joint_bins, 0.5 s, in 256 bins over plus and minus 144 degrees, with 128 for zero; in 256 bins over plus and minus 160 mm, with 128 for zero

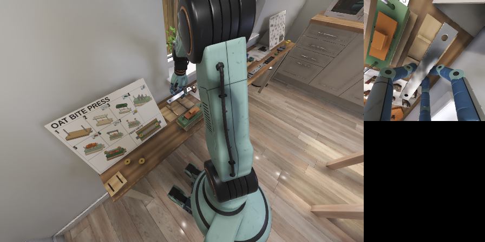R joints 40 15 102 13 50 -37, 375 -296 133, 8 -1 -100, 98 -18 8, 25, tips 0 -26 147, 14 11 144, -14 11 144. Torso joints 147. Base. Camera 27 151 628, 35 -48 -81, -81 -59 0

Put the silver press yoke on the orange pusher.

133 119 139 126 130 124 17 128 128 128 129 127 128 127 127 128 128 128 128 128
